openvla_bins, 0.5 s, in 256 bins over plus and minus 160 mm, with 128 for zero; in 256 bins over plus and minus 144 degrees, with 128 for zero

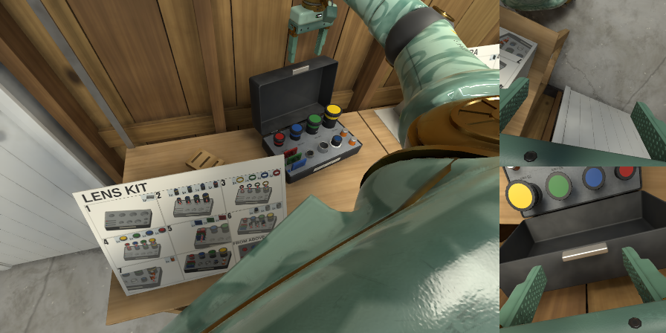R 161 -329 656, 1 58 82, -90 37 -25, 82. L -414 192 252, 0 58 81, -91 34 -24, 110. Base. Head -42 55. Camera 1444, 0 -57 -82

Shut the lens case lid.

126 135 141 128 128 128 189 128 128 128 128 128 128 255 128 128 128 128 128
